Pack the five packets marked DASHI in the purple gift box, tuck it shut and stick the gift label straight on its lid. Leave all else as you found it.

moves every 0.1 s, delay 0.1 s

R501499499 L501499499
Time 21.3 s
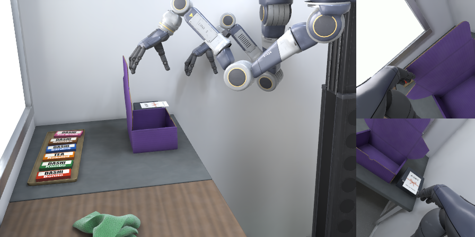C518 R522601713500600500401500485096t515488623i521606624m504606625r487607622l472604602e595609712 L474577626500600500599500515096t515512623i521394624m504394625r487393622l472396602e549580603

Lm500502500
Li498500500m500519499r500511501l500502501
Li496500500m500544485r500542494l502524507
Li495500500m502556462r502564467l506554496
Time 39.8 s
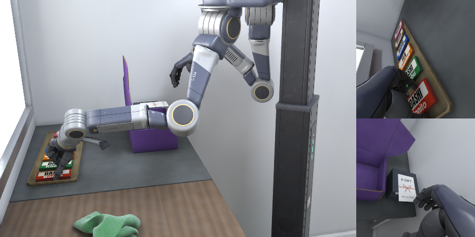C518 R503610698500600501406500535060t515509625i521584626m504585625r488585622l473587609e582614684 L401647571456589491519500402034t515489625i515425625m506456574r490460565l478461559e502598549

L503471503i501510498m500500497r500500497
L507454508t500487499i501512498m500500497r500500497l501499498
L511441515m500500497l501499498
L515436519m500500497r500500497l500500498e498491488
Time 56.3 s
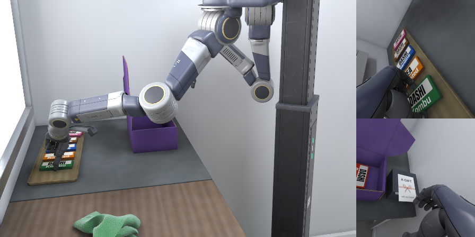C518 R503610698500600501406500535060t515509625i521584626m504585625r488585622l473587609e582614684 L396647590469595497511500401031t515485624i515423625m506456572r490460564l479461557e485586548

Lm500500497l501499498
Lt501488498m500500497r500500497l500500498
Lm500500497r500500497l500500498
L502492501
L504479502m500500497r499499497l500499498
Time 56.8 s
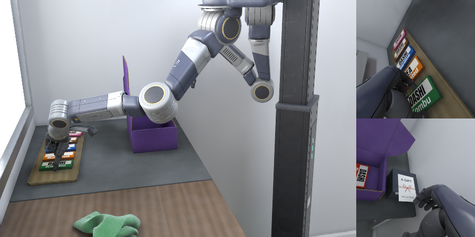C518 R503610698500600501406500535060t515509625i521584626m504585625r488585622l473587609e582614684 L396647590469595497511500401030t515485624i515423625m506456567r491460560l479460554e485586548

L508462505e503490484
L515447509e505487479
Re500500500 L523439513m500499498r500499499l500499499e507486479
L527437515e506485482
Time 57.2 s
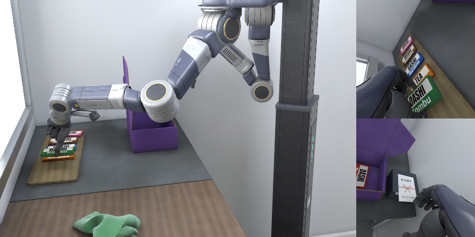C518 R503610698500600501406500535060t515509625i521584626m504585625r488585622l473587609e582614686 L399632592469595497511500401030t515485624i515424625m506456565r490459557l479459552e487582542

L529437516500499499500e503484484
Re500500503 L531438517r500499499e500482486
L532439519e497480488
L534440520501499500500e494477491
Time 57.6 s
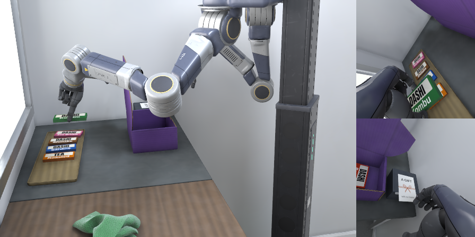C518 R503610698500600501406500535060t515509625i521584626m504585625r488585622l473587609e582614685 L412604598469595496512500401031t515485624i515424625m506455563r490458556l478459551e489575534

L536442521e493476492
L539444521e490474495
L543448523e488473497
L548454524500499499500e488472499
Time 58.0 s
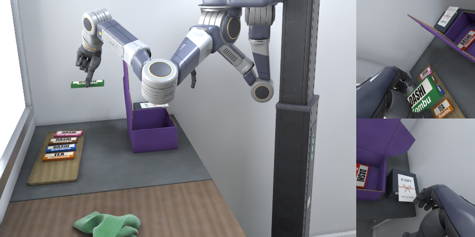C518 R503610698500600501406500535060t515509625i521584626m504585625r488585622l473587609e582614684 L427579607469595496513500401031t515485624i515424625m506455563r490458556l478459551e487565530

Re500500499 L553462526e487473501
L557471528500499500500e486474504
L560484529500499500500e485477507
L561500530500498499500e483481511
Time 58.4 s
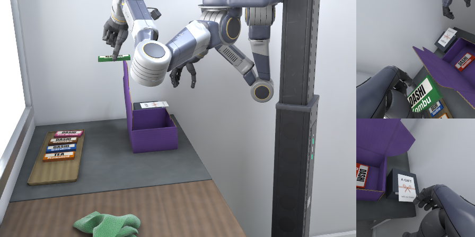C518 R503610698500600501406500535060t515509625i521584626m504585625r488585622l473587609e582614685 L450562618469595495514500401031t515485624i515424625m506455563r490458556l478459551e481552530

L554520530e482490516
L542541527501498500500e485504519
L527555523e490520517
Re500500500 L514562519501499499500e498533511
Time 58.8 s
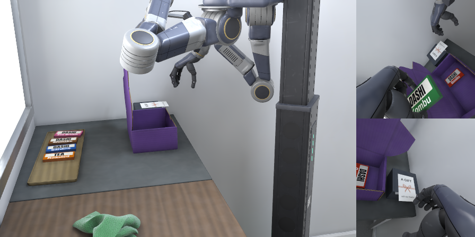C518 R503610699500600501406500535060t515509625i521584626m504585625r488585622l473587609e582614685 L472571630469595494517499401031t515485624i515424625m506455563r490458556l478459551e474548537

L504566515e508541506
L498568512e516543501
L493569509500499500500e519539498
L491570508e520534499
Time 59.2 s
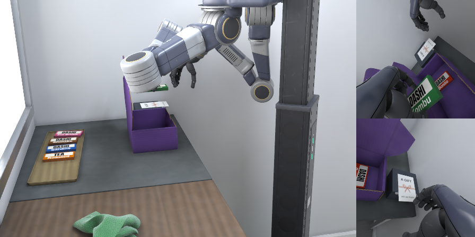C518 R503610698500600501406500535060t515509625i521584626m504585625r488585622l473587609e582614685 L475599638470595494518500402031t515485624i515424625m506455563r490458556l478459551e476564540

L490569508e520530500
Re500500499 L490567507e518528502
L492558504e515523503
L494545502500500501500e512517503
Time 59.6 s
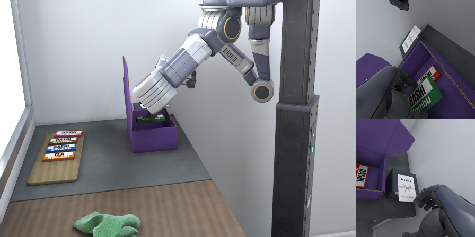C518 R503610699500600501406500535060t515509625i521584626m504585625r488585622l473587609e582614684 L472625641470595494519500402031t515485624i515424625m506455563r490458556l478459551e484577541

L496533500e510513503
L499526500e508510502
Re500500501 L500518500
hold
